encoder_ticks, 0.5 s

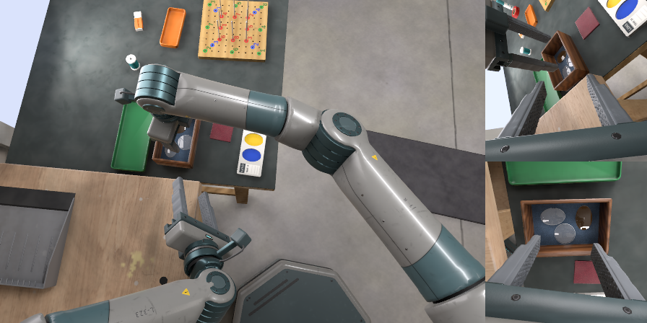R joints 75 8 -61 64 -118 103 10, 747 -42 96, 5 1 -100, 62 -78 2, 80. L joints 116 14 -129 134 31 -70 -112, 591 13 156, 76 -23 -62, -65 -36 -67, 64. Torso joints 654. Camera 438 -23 875, 20 -13 -97, -56 -83 0
2907,2140,1350,2775,710,3223,2157,80,3368,2211,577,3578,2396,1246,775,64,654

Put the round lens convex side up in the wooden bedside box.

2893,2262,1340,3091,656,3156,2315,80,3367,2210,577,3577,2396,1246,775,64,655
